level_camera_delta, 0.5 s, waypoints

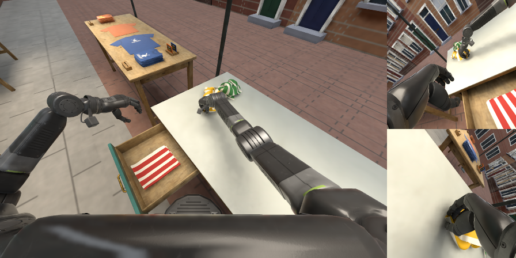R 77 630 610, 16 97 17, -58 -4 82, 15, tips 14 28 125, 21 59 125, 4 57 125, -13 57 122, -27 59 110. L -268 433 386, 19 96 19, -67 26 -69, 46, tips 15 -16 124, 21 -77 125, 4 -77 125, -13 -78 122, -28 -80 109. Base. Head 0 54. Camera 1447, 0 81 58, 100 0 0

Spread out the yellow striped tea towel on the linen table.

R500502500500500500485t502510500i500491500m500491500r500491500l500489499 L500500500500500500501t500500500i500500500m500500500r500500500l500500500 B500500500 E499500
